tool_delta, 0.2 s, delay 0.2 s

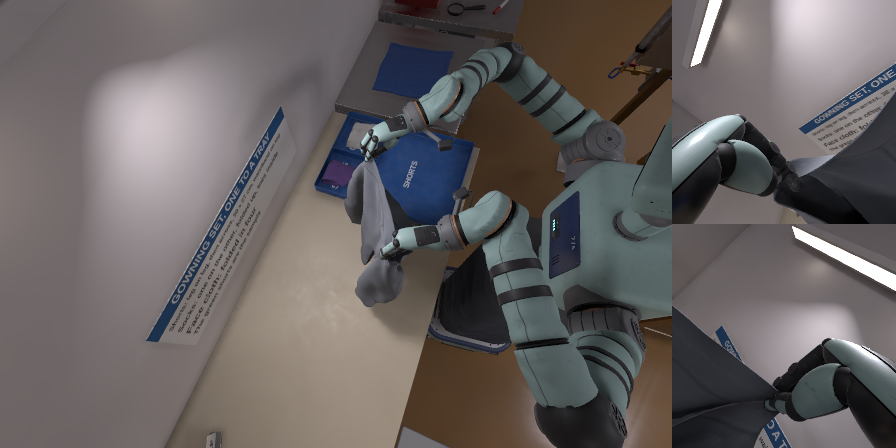R 14 621 426, -51 85 -15, -81 -53 -23, 0, tips 14 32 105, 18 40 105, 3 37 105. L 53 622 199, -42 91 -6, 90 42 14, 0, tips 5 -47 98, 16 -23 95, 3 -52 109. Base. Camera 1213, -9 92 39, 100 10 0

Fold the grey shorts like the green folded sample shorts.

R500500500500500500501t505542471i496471481m502486490 L500500500t512475482i500503497m501524487 B500500500
